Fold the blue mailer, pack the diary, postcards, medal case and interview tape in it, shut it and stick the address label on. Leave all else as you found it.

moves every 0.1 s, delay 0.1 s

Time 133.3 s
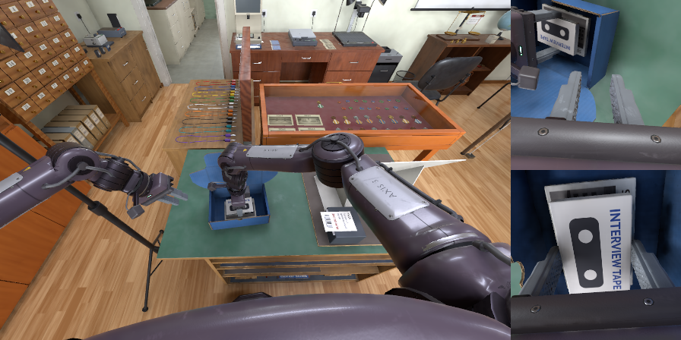C550 R484671345500600500486500599068e544568316 L440633333548585521416552485030e375565251

R505482498500500506500 L495488533523510492500
R510466497499500511500 L495485532527514491510
R514459497498500517500e559483504 L496485531528517493500
R517459497497500521460 L497487530527519494500
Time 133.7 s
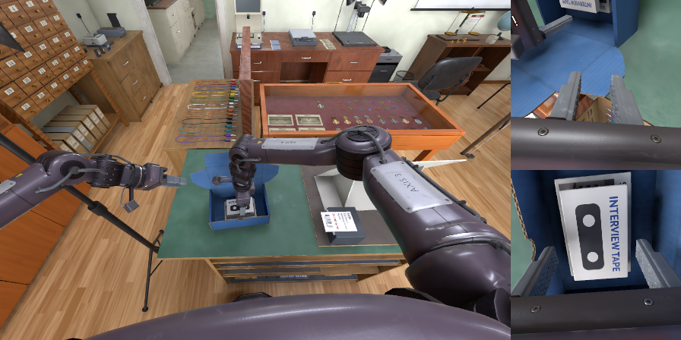C550 R487662344488599499486500599081e556565318 L438628346562569537422560518030e375566248

R530467500497500520460 L497491526525521496500
R544475504498500517460 L496493521524523499500
R549478508498500515500 L496494515522525502500
R547477513498500514472 L497496508520526506500
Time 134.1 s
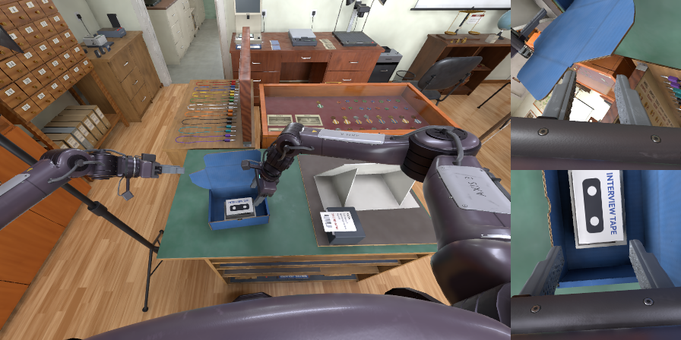C550 R502648345461592495486499599061e586560313 L435625357577552536439547563040e377568255

R540475522499499514500 L499498502518526510500
R532473532499499514500e515491491 L500500498517526514500
R527472538498500514500e503491498 L502502496516525517500
R524473538498500514500e495496504 L504505495514522518500
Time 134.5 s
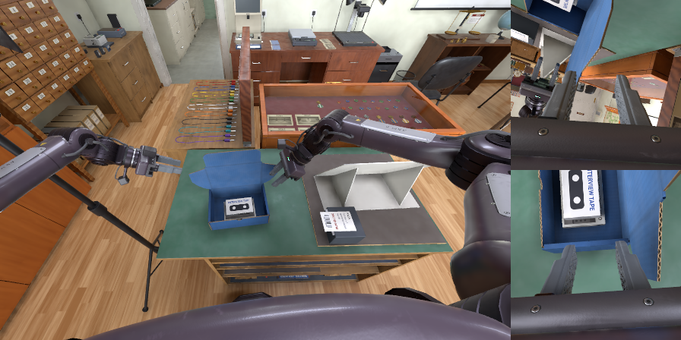C550 R519635360440580493486499599040e602556304 L435625358578560517469514594040e383560271

R517479529499500511500e492497507 L508509495511517516500
R511486517500500507500 L511511497507512512500
R505492507500500503500 L508507498504506506500
hold
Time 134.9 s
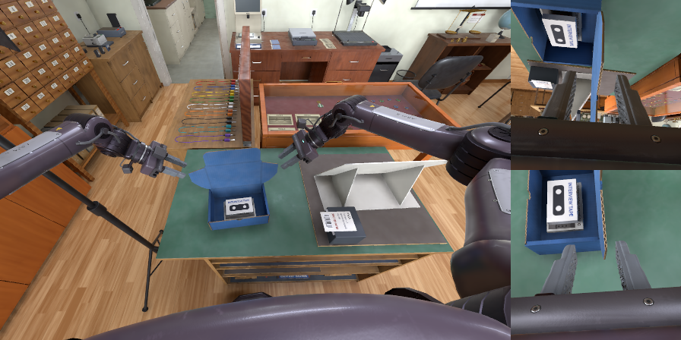C550 R524628369431572492486498599040e601555305 L438628357569572511486499599040e385557274

hold
hold
hold
hold
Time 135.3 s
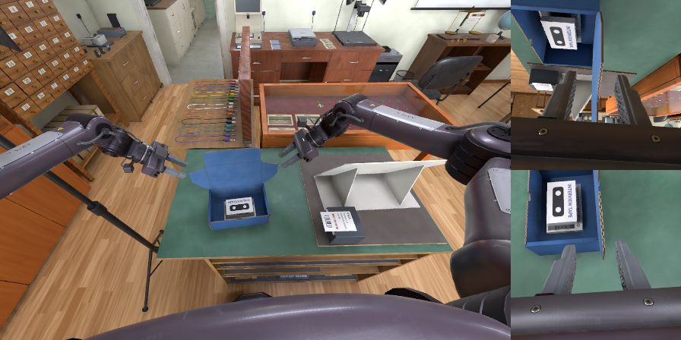C550 R524628369431572492486498599040e601554305 L438628357569572511486498599040e386557275

L502499498
R500501498 L502499498
hold
hold
